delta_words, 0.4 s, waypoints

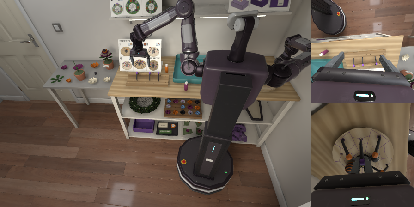R 901 921 1131, -16 99 7, -42 0 -91, 13. L -157 712 1044, 0 100 0, -96 0 28, 110. Base. Camera 1031, -5 74 67, 100 7 0

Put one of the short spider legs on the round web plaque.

R left 1 away 1 tipaway 0 close 13 L right 0 B500500500
